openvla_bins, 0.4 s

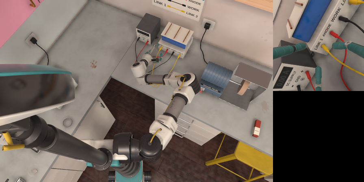R 149 -298 1508, 48 -56 68, -16 71 69, 65, tips 0 -38 200, 35 21 199, -33 19 199. Base. Camera 2282, -8 -38 -92

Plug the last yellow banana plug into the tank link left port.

100 147 67 114 120 133 93 128 128 128 128 128 128 128 128 128 128 128 128
